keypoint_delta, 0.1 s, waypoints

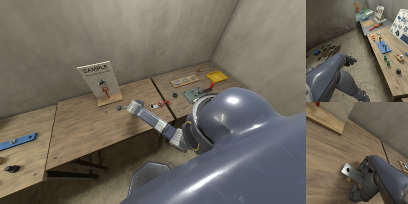R -124 684 436, 0 100 0, -5 0 100, 26, tips 16 18 107, 16 76 107, 6 44 74, -10 40 66, -21 39 59. L -568 293 -110, -21 97 15, 82 9 57, 96, tips 15 12 123, 21 -106 124, 4 -106 125, -13 -107 122, -28 -104 102. Base. Head -36 53. Camera 1507, 0 80 61, 100 0 0

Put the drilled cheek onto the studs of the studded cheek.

R500499501499501507500501491t501505499i501495500m500500500r500500499l500500500 L500500500501501498499500501 B500500500 E501500
